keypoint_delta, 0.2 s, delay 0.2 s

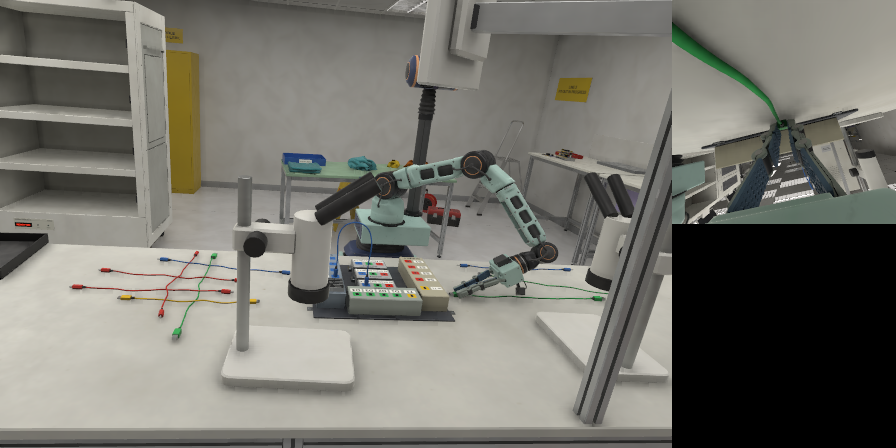R 447 585 1225, -87 49 -9, 10 0 -99, 15. Base. Camera 606, 2 31 95, 100 -8 0

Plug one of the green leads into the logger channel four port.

R461440485509514487506514516 B500500500
